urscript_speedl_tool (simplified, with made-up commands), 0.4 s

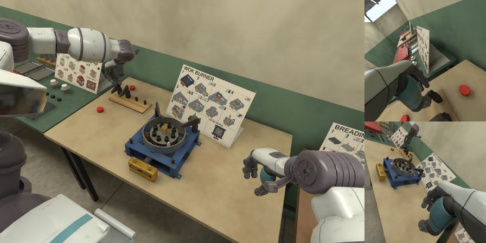R 255 527 318, 0 100 -1, -13 1 99, 36, tips 21 30 153, 34 86 154, 9 87 154. L -355 651 1044, 0 100 0, 89 0 -46, 24, tips 21 -36 153, 33 -81 154, 9 -80 155. Base. Camera 768, 4 68 74, 100 -6 0

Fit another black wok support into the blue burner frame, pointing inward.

right: speedl(in_tool([0.000, 0.000, 0.000, 0.00, 0.00, 0.00]), a=5)
right: rq_move(177)
right: set_thumb([0.000, 0.000, 0.000])
right: set_index([0.000, 0.000, 0.000])
right: set_middle([0.000, 0.000, 0.000])
left: speedl(in_tool([0.002, 0.001, 0.059, 0.00, 0.00, 0.00]), a=5)
left: rq_move(230)
left: set_thumb([0.000, -0.008, 0.000])
left: set_index([0.000, 0.008, 0.000])
left: set_middle([0.000, 0.014, 0.000])
set_base([0.000, 0.000, 0.000])
